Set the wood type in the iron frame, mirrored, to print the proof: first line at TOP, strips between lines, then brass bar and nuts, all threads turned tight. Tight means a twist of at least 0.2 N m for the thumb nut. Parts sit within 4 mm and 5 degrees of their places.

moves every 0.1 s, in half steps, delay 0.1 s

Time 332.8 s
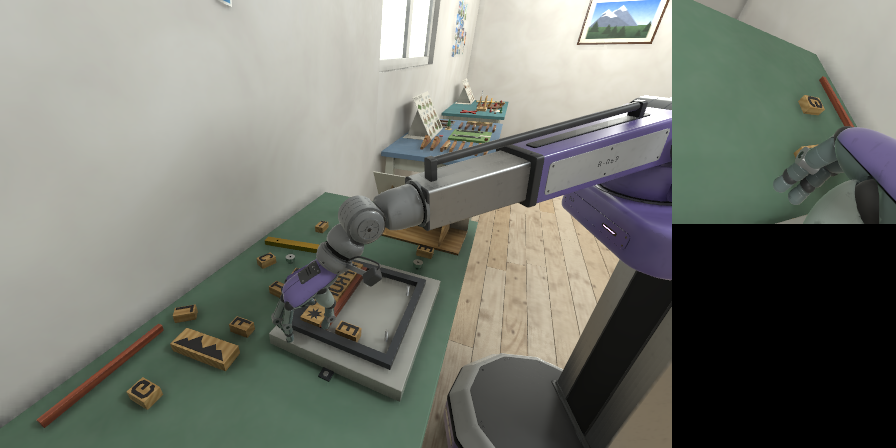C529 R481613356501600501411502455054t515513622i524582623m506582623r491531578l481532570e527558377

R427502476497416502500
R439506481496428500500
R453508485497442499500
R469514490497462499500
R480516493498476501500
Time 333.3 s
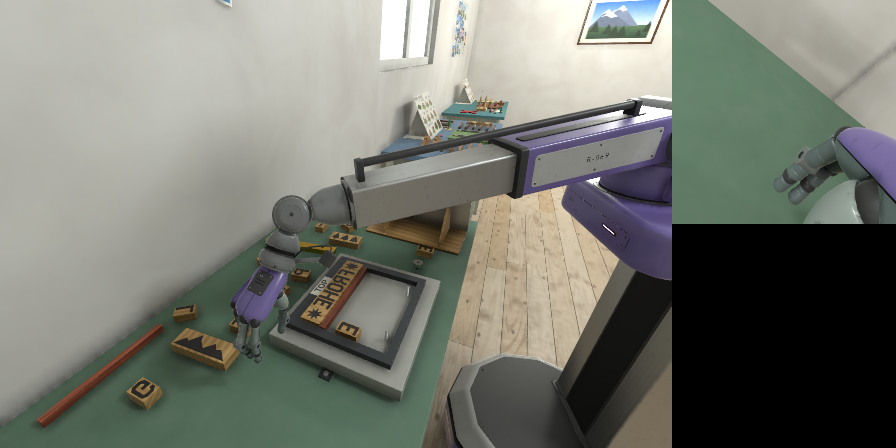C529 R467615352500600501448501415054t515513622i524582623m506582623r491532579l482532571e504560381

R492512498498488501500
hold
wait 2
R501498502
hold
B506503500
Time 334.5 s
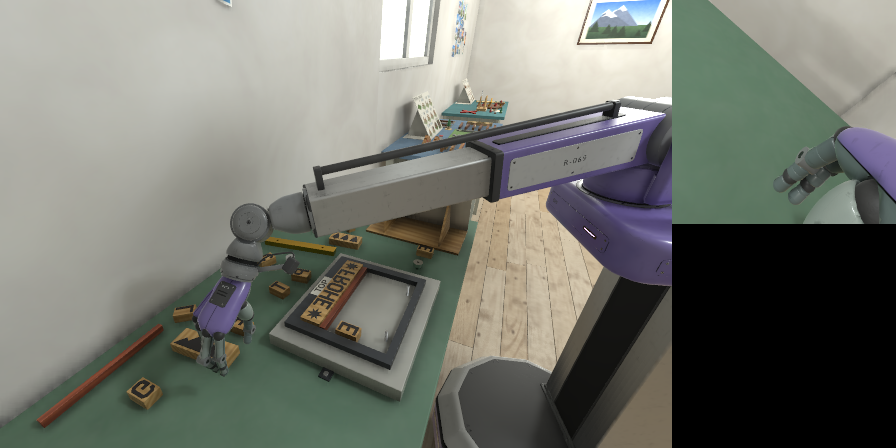C529 R447617346500600500454500411054t515513622i524582623m506582623r491532579l482532571e481563377

B555522500
B553521500
B549520501
B542517501
B533514500
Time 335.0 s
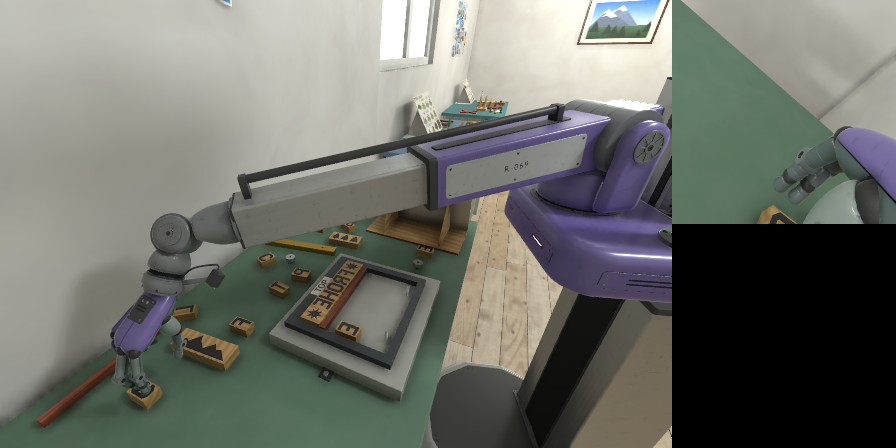C529 R421617339500600500455500411054t515513622i524582623m506582623r491532579l482532571e458563371

B521509500
hold
hold
hold
hold
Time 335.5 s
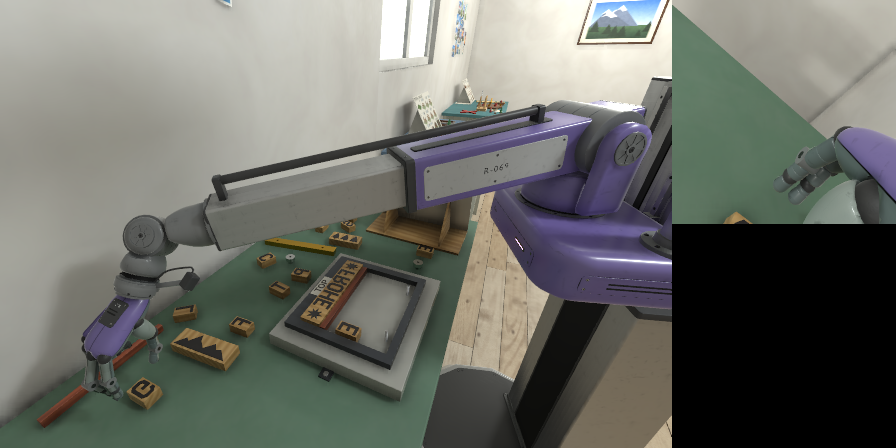C529 R414617338500600500455500411054t515513622i524582623m506582623r491532579l482532571e448562369

hold
hold
hold
R501514502t500502500i500497500m500497500
R500530500500498500500t500505500i500494500m500494500
R500536500
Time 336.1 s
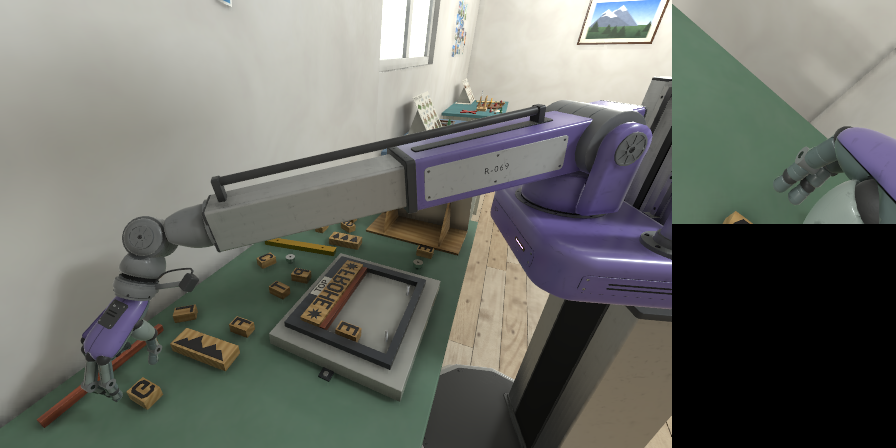C529 R414619337500600500455500411052t515514622i524580623m506581623r491532579l482532571e447566368

R501532502i500495500m500494500
R503528501498498501500i500495500m500494500
R503524501m500494500
R501516502t500502500i500496500m500494500
R501510502t500503500i500496500m500494500
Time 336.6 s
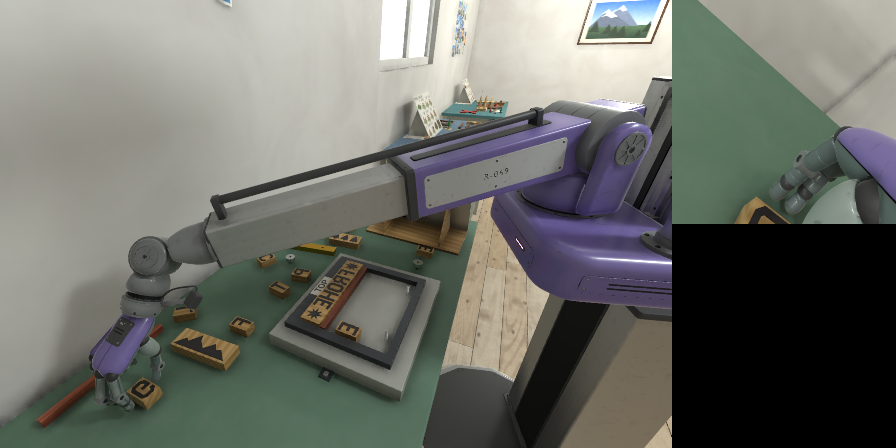C529 R413628337500600499456500410039t515518622i524572623m506571623r491532579l482532571e447572369

R501506502t500505500i500496500m500494500
Rt500505500i500496500m500494500
Rt500506500i500496500m500494500
R504498503t500501499i500496500m500499499
Ri500495500
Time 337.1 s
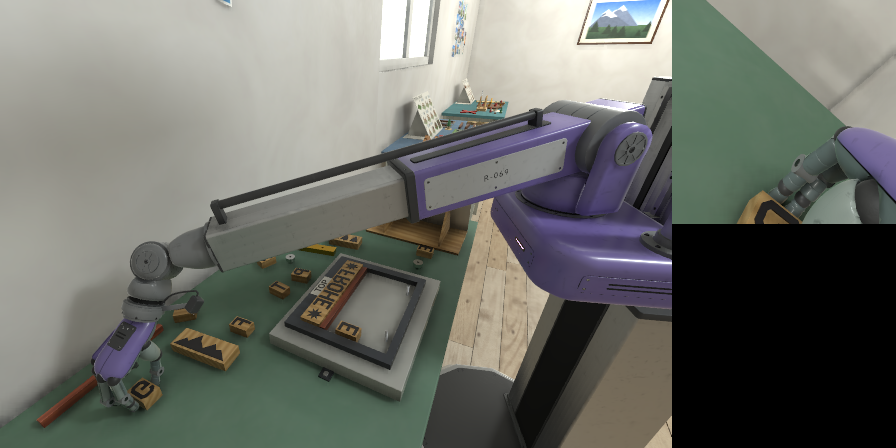C529 R413629337500600499456499410029t516522623i524567623m506565624r491532579l482532571e446573369

Ri500495500
Rt500508499i500499500m500495499r500500499l501500500
Rt501516497i499497499m500492498r501499496l501500497
Rt502522494i498494498m500489496l502499496
R503490501i498492498r500499496
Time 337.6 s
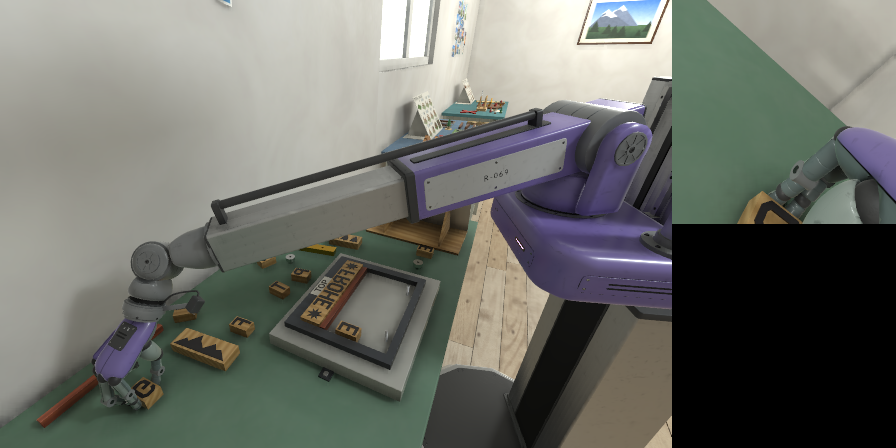C529 R414629337500600499456500410027t515522622i524565623m506564623r491531578l482532570e447574369

R503476501i499490497m499488495r500499496l502499496
R504454503500506500500i499490498r500499496l502499496
R507432505500516500500t501519495r500499496
R520424512501536502500i499491498r500499496l501499496
R537430521501566502500
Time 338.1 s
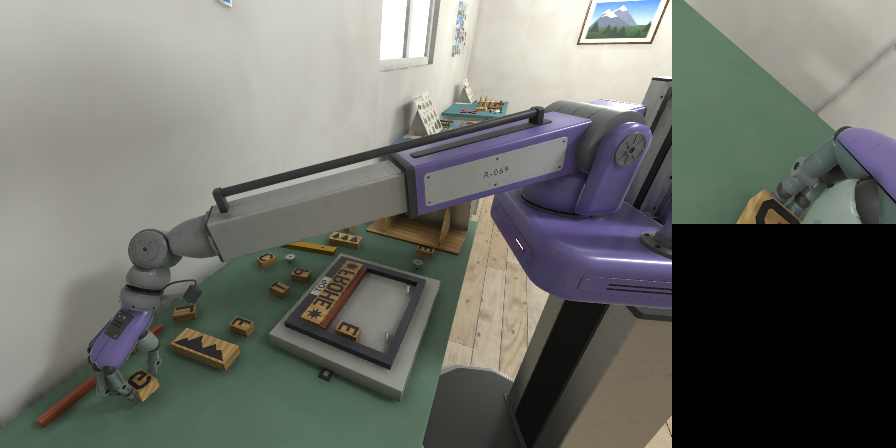C529 R414619338500600500449500414026t516523622i524565623m506564623r492530572l484530563e452563369

R548446528500588500500r500499496l500500497
R552470528500596500500r500499496
R550488529501596502500
R550494529501596502500t500520494r500500496l500501498
R550494529501596502500
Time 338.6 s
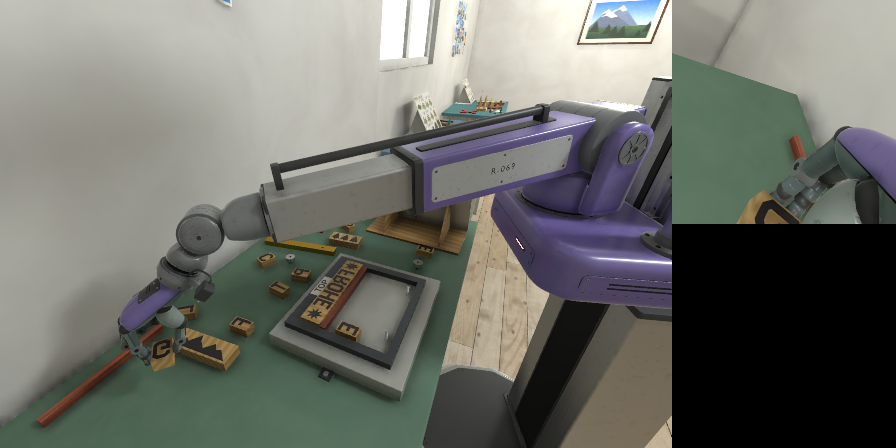C529 R425610344500600499406500467026t516523622i524564623m506564623r492528568l483530559e474557363

R550494529503598501500
R549496530503598501500t501520494r500500497
R549496530503598501500
R549496530503600501500
R549494530502600499500
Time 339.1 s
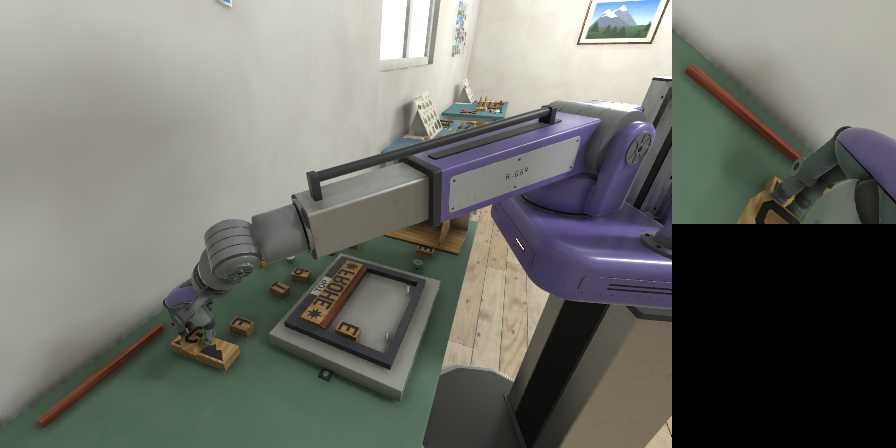C529 R437610352499600499413500550026t515523622i524564623m506564623r492529565l483531557e487556351

R550494529502598499500
R551496531504598498500
R551498531503598496500
R549498530501598497500
R545498528501590497500
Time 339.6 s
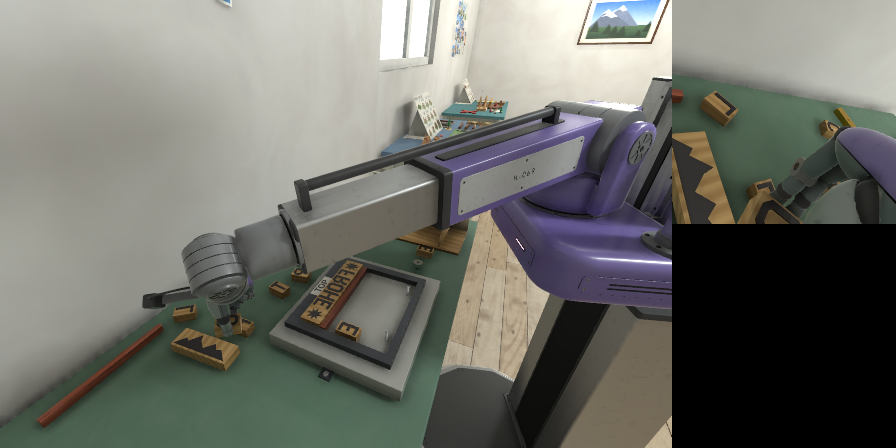C529 R451609360498600500491500600026t515523622i524564623m506564623r492528564l483531557e480555343

R538500523501576497500
R529504519501558497500
R521508513500540496500
R514508508498524496500
R507504505499510498500
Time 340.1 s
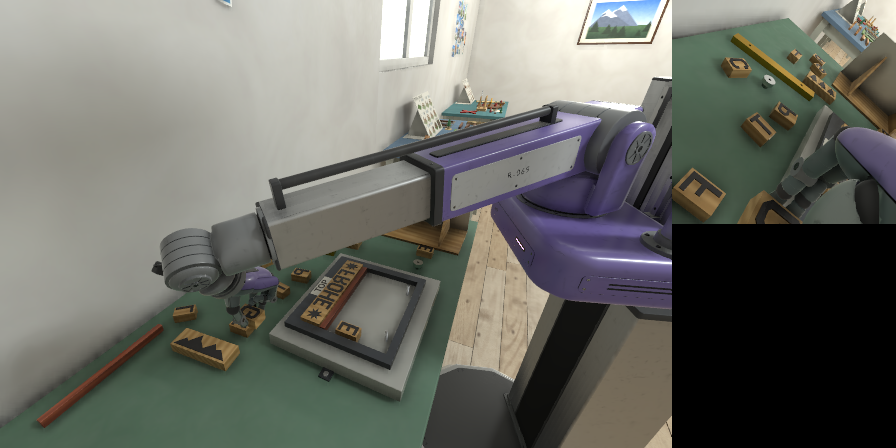C529 R459610365499600501544499590026t515523622i524564623m506564623r492528564l483531557e474557347

hold
hold
hold
B497499500
B488495500
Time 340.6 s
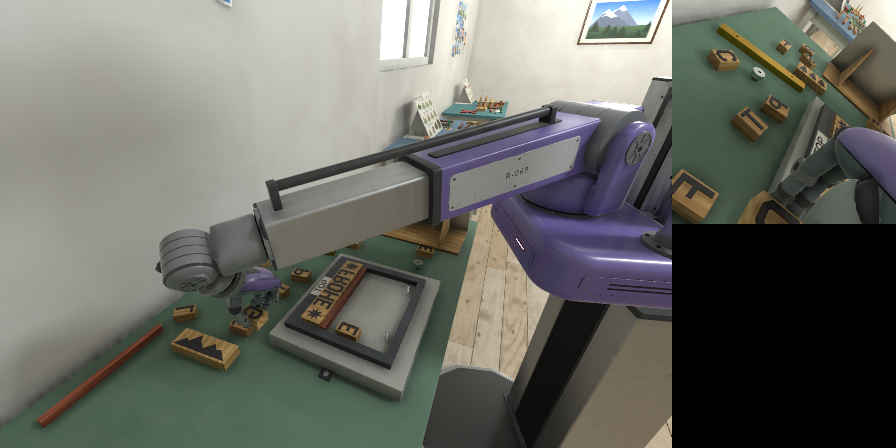C529 R459611365500600501546499589026t515523622i524564623m506564623r492528564l483531557e474557347

B475489500
B463484499
B454481499
B447478500
R500498500 B444476500
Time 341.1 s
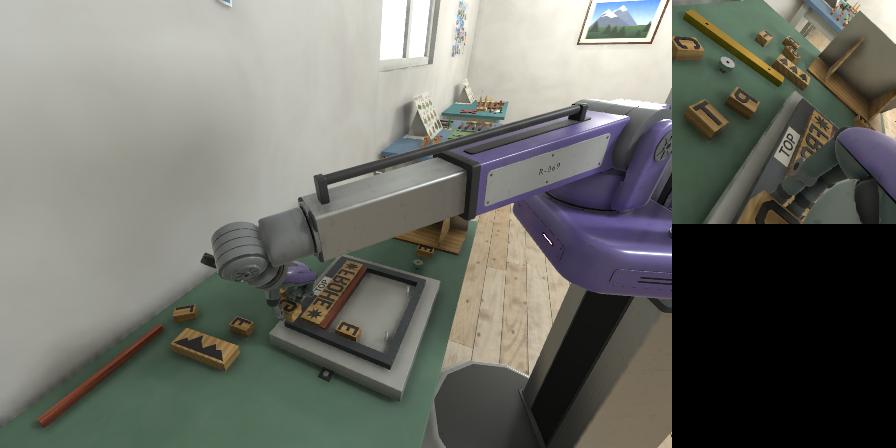C529 R481610371500600501546499589026t515523622i524564623m506564623r492528564l483531557e496557353

B444477499
B448479499
B456481500
B467485500
B478491500
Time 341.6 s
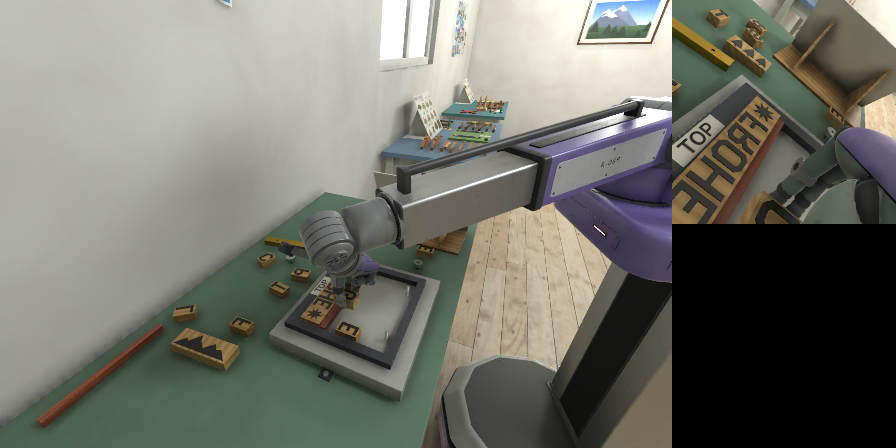C529 R508610378500600501546499589026t515523622i524564623m506564623r492528564l483531557e521557360

hold
hold
Rt502520495m500487495l501500500
hold
hold
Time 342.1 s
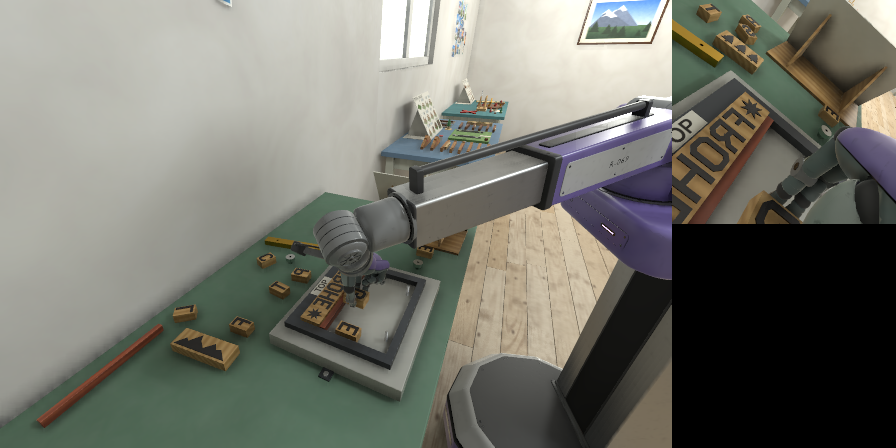C529 R510610378500600501546499589026t516523622i524564623m507563623r492528564l483531557e524557360

R507514496498498501500
R510530492
R508536493497498499500
R503534498
R503530501
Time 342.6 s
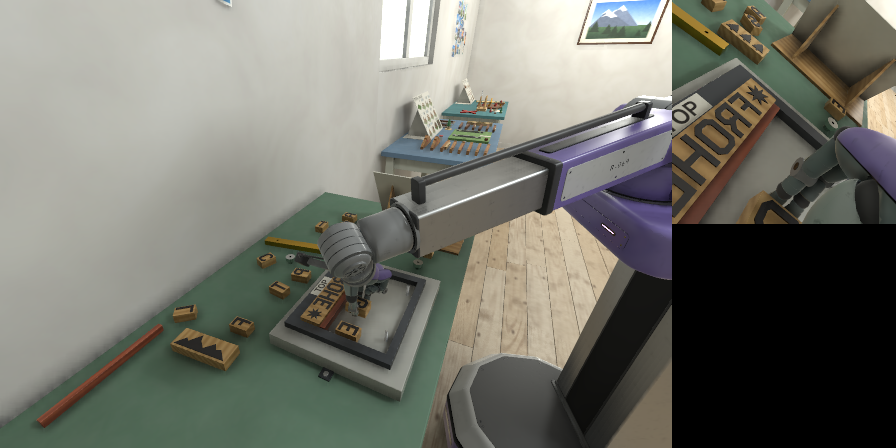C529 R511617377500600500545500589026t516523622i524564623m507563623r492528564l483531556e525563359

R501526502
R501518502
R501508502
hold
hold
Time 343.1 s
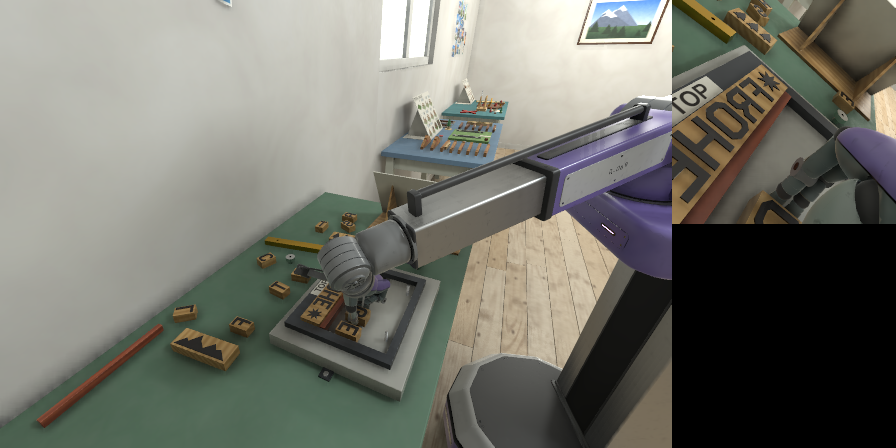C529 R511622377500600500545500589026t516523622i524564623m507563623r492528564l483531556e525566359

Rt501515496i499494499m499491496
R502496503t500505499i500498500m500497499r500500499
Rt500499500i500501500m500501500r500500501
R503496501r499500500
R503498501i500501500m500501500r500500499
R502498503t500499500i500501500m500501500r500500499
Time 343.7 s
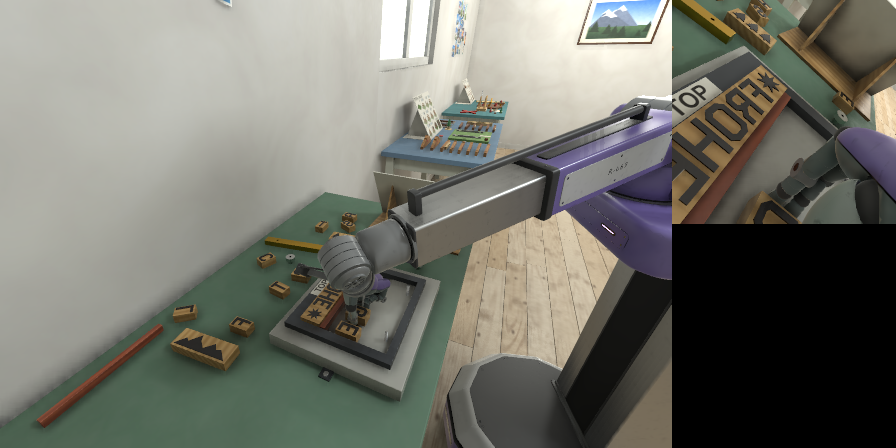C529 R511621377500600500545500589030t516521623i524565623m507565623r492528565l483531557e525566359

R504498507t500497500i500503500m500503500
R506494506t500494500i500508500m500508500r500500503l500500503
R506486506t499493499i500511500m500512499l499500508
R503476510t499492499i500512500m500513499r499502508l499500506
R502460512500498500500i500510500m499510500r499501506l499501509
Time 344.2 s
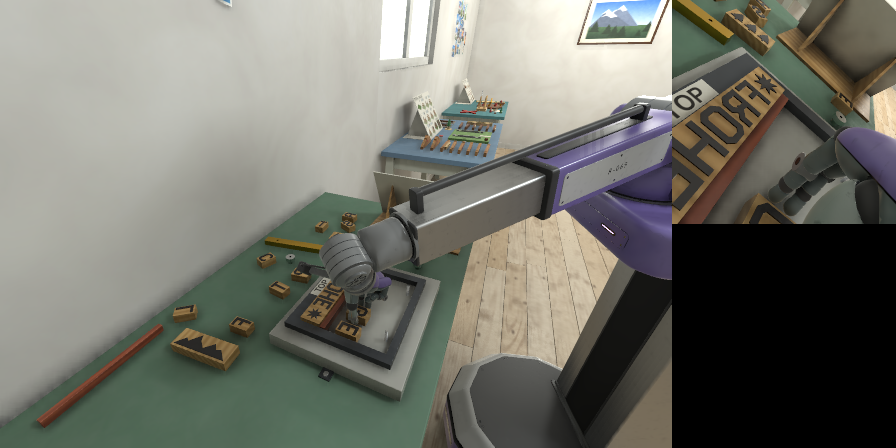C529 R512620378500600500545500589045t516515622i524575623m507575623r493528568l482530561e526564361

R502448520500490500500t500498500
R501452555500464500500t500501500r500501503l500501506
R498466595501438502500r500501503
R499480622501420502500r500501503
R498488629501414502500r499501503l501501502
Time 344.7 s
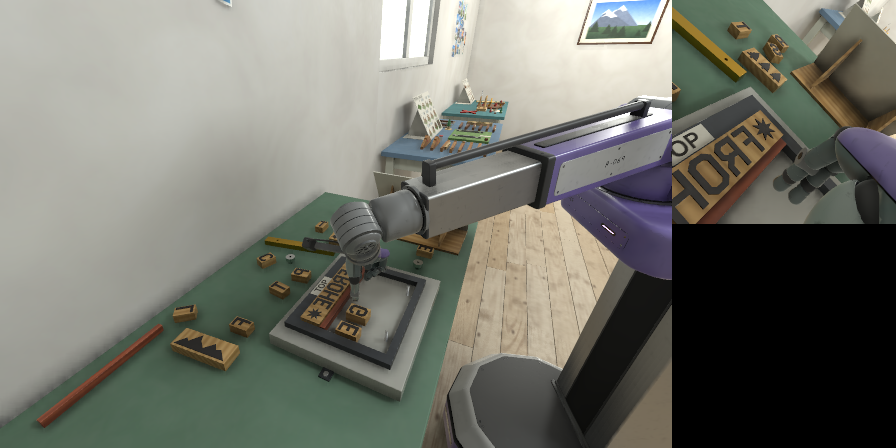C529 R511610392500600499516501599055t515513622i524583623m506583623r492530576l482531569e536555375

R495490635501412502500
R492488635501412502500
R491486633502412503500
R491486633502412503500
R489486632501412502500
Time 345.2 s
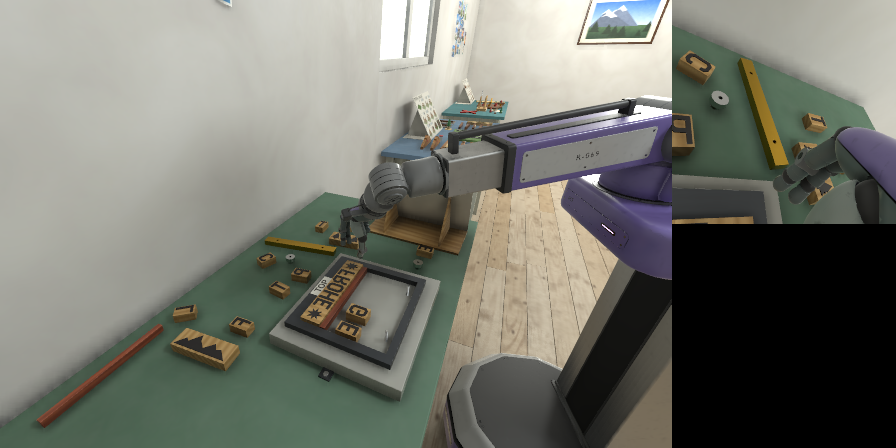C529 R509607426501600499442501581055t515513622i524583623m506583623r491531578l482532570e554553411

R487484633499412503500
R488484630500414504500
R490484629500416504500
R492488630500414504500
R494492634499410503500
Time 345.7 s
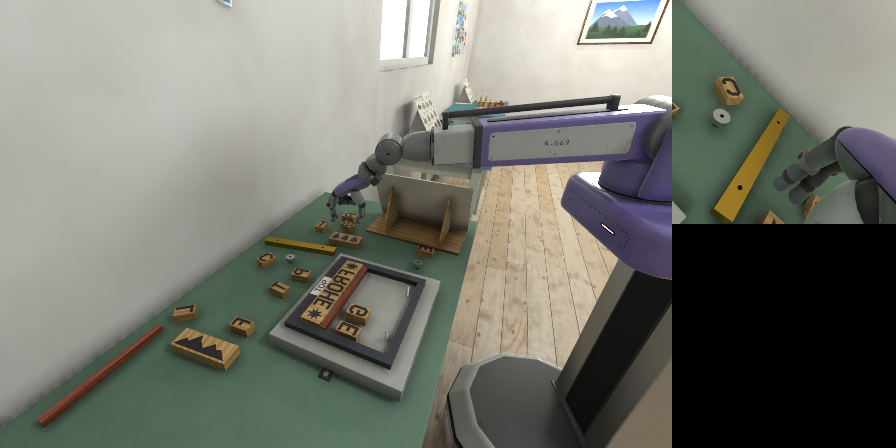C529 R506604455502600500403502525055t515513622i524583623m506583623r491531578l482532570e557550445

R501500634499408503500
R509506635499406503500
R519518629499406503500
R528530620498408501500
R528540599497424499500
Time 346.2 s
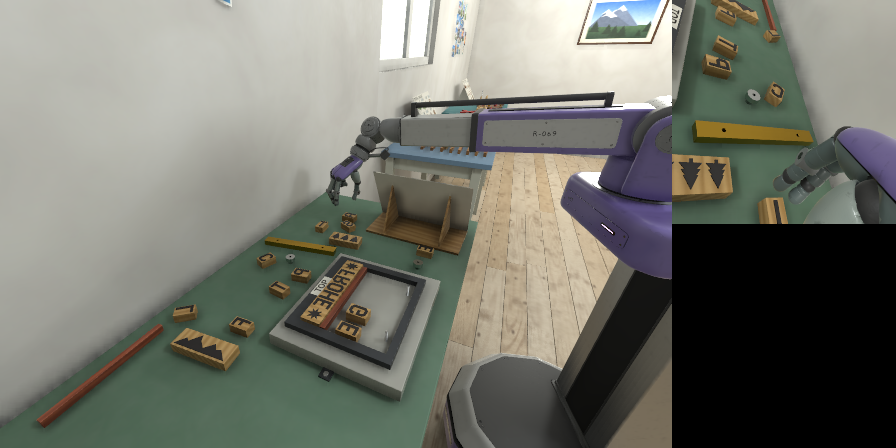C529 R508606492499600501421500439055t515513622i524583623m506583623r491531578l482532570e547554501

R523542574499442498500
R514540542500466500500
R508536518500484500500
R502522503
hold
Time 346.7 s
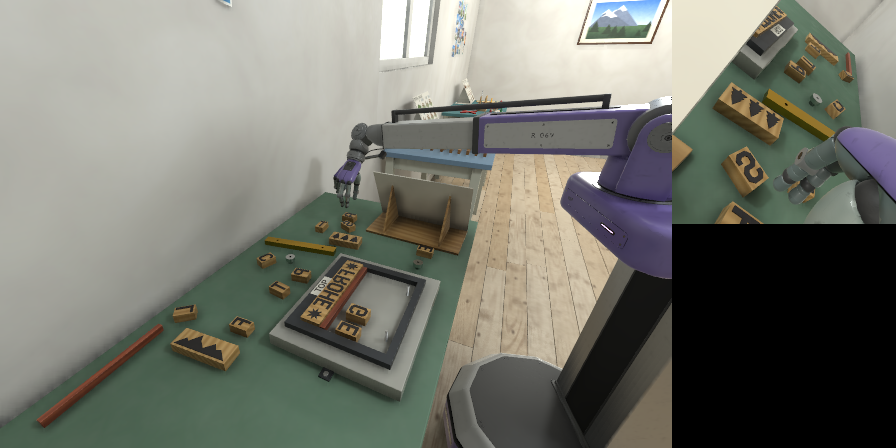C529 R511616505499600500448499415055t515513622i524583623m506583623r491531578l482532570e542563515

hold
hold
R502498499
hold
R503498496
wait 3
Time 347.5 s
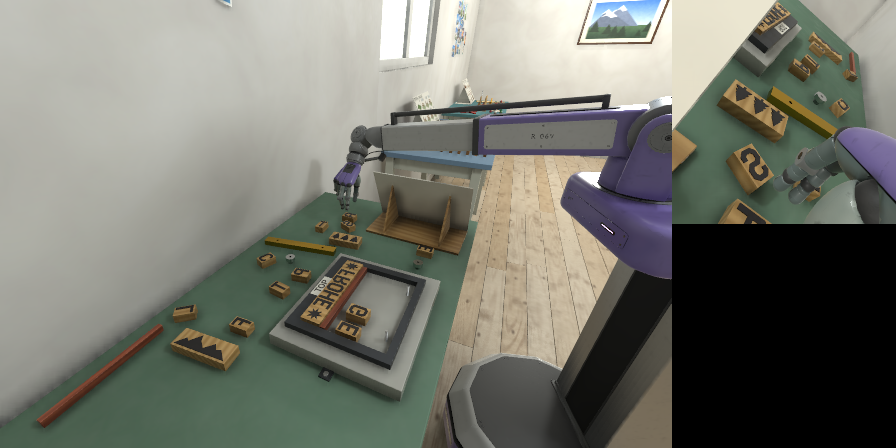C529 R511617505499600500448500415055t515513622i524583623m506583623r491531578l482532570e542563515

R497516495t500502500i500498500m500496500
R492532493500498500500t500504500i500497500m500494500
R489538492i500497500
R491536491501496497500t500503500i500497500m500494500
R493530492t500502500i500497500m500494500
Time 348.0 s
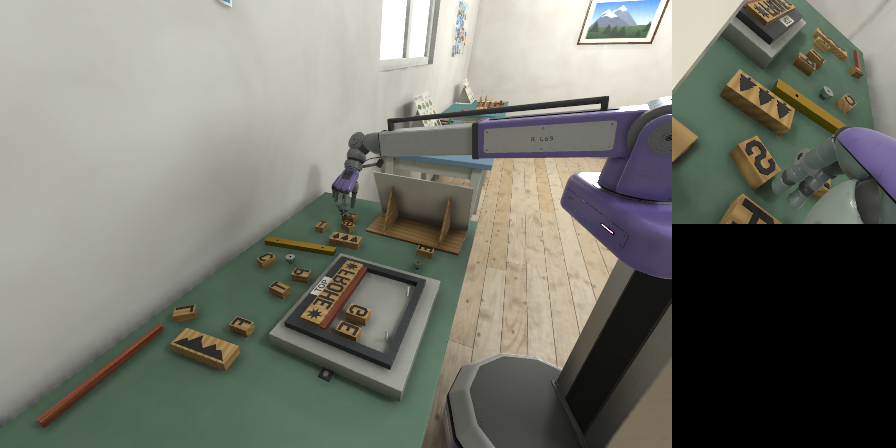C529 R509624503500600500449500414047t515516622i524580623m506576623r491531578l482532570e539569514

R495524496i500496500m500494500
R499516498t500502500i500495500m500494500
R502512499t500503500i500494500m500494500
R502506499i500493500m500494500
R502504499t500504500i500493500m500494500
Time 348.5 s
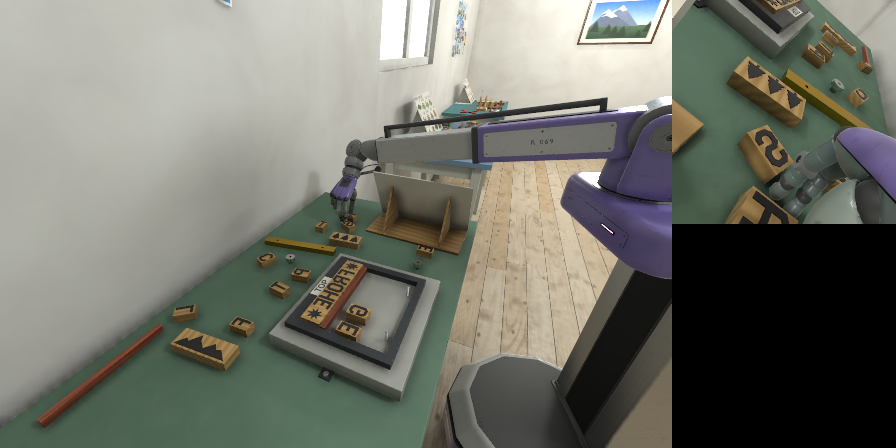C529 R509629503501600500450500413035t515519622i524572623m506567623r491531578l482532570e538573513

Rt500504500i500493500m500494500
Rt499500500i500493500m500499500
Ri500493499
Ri500493499m500500499
Rt501507499i499498500m500495499r500500499
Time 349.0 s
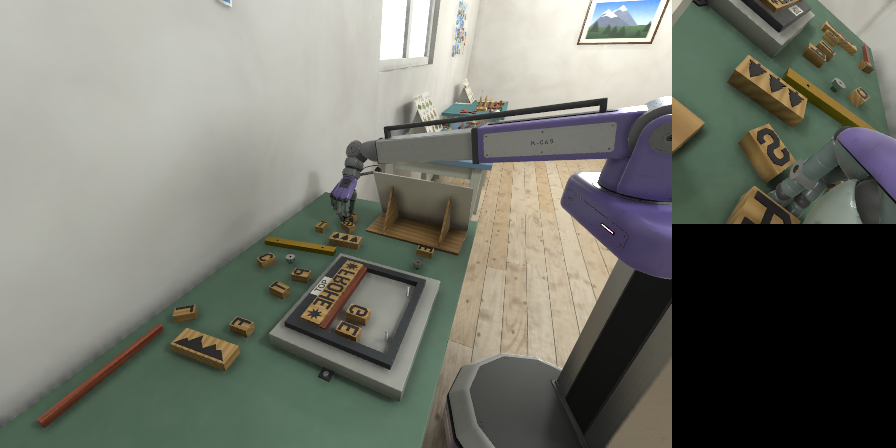C529 R509629503501600500450500413030t515519622i524563623m506565624r491531578l482532570e538573513

Rt502515497i499496499m500492497r500499496l501500498
Rt503522494i498493498m500489496l502499496
R502490499i498491498r500499496
R502476499t501520495m499489496r500499496l502499496
R501456493i499490498r500499496l501499496
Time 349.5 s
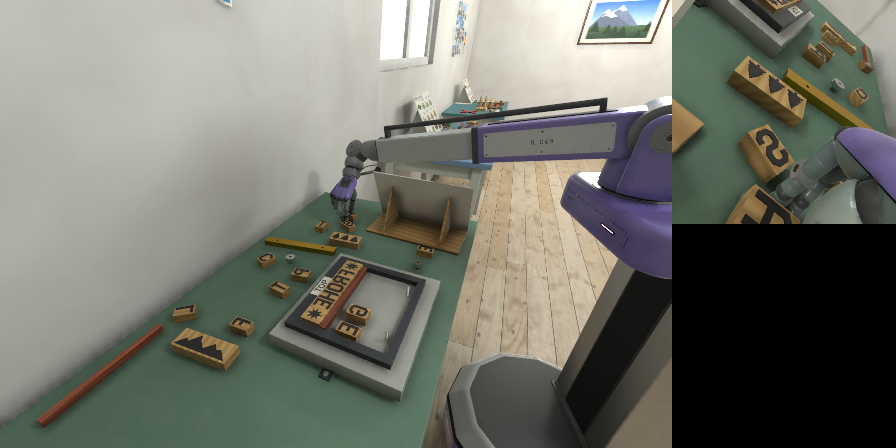C529 R509627503501600500450500414027t516521622i523564623m506563623r491530575l483531566e538572513

R501442481r500499496l501499496
R500428459r500499496l501500496
R498420430r500499496l501500497
R496422406i498492498r500499496l501500497
R497430392r500499496
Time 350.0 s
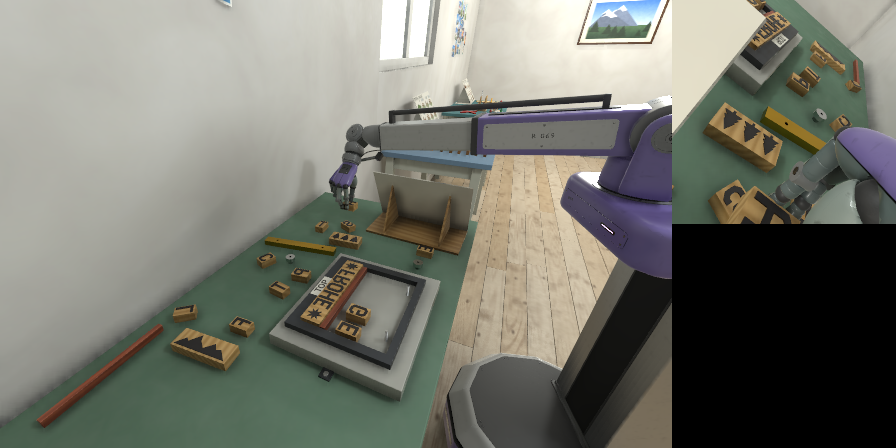C529 R508610489501600501450501414027t515521622i524562623m506562623r492529569l484530560e539556501

R497450383r500500496l500501498
R500474376500498500500
R505498374r500500496l500501499
R508518374
R510526373498498501500
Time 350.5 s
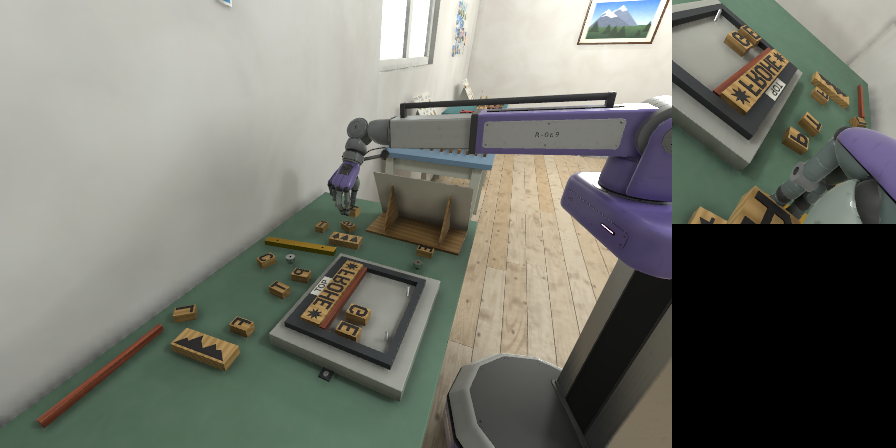C529 R508605458501600501450502413027t515521622i523562623m506562623r492528565l483531557e541552472

R511524375
R512520374498498501500
R512516374
R513510371498498501500
R514506373
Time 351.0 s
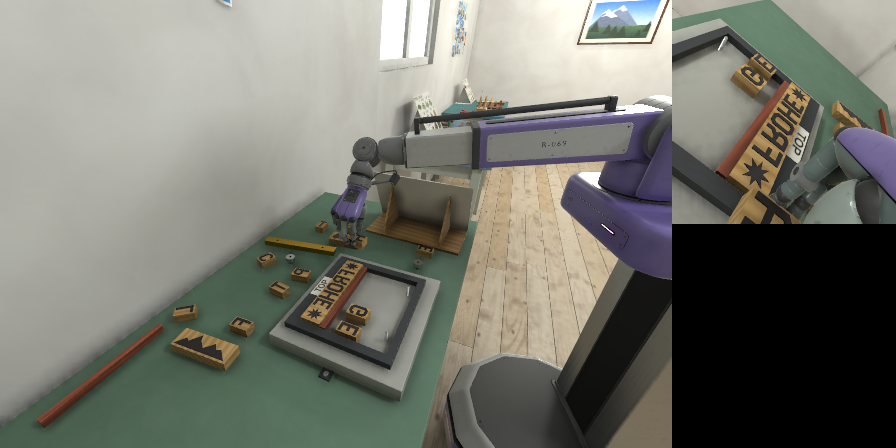C529 R511610424501600501452501412027t515521622i523562623m506562623r492528565l483531557e545556444

R515504375498498501500
R515502375
R513502388498498501500
R511502405
R509506433
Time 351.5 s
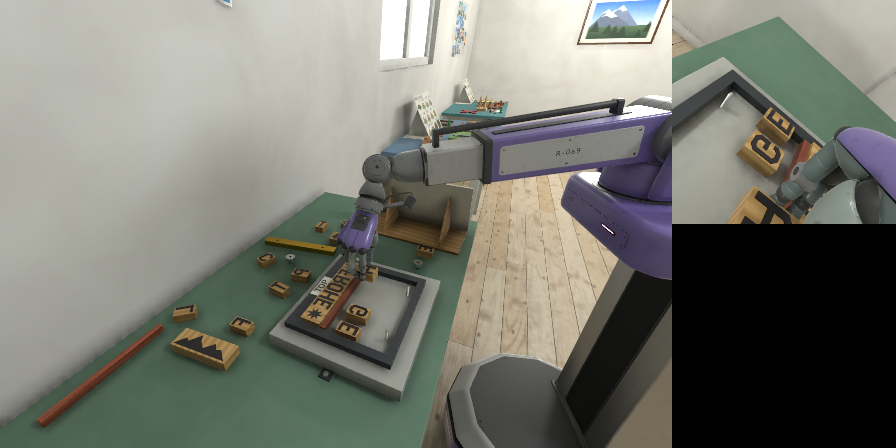C529 R514611396500600501453501412027t515521622i523562623m506562623r492528565l483531557e548556422

R506510458
R503510480
R501504493
Rt500520494r500501498
hold
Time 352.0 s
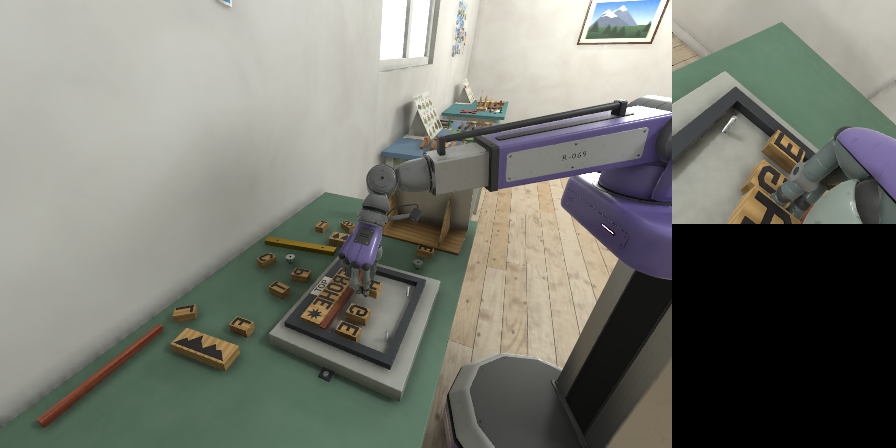C529 R515614388500600501453501412027t515521622i523562623m506562623r492528565l483531557e549558414

hold
hold
hold
R502498503
hold
R502498503
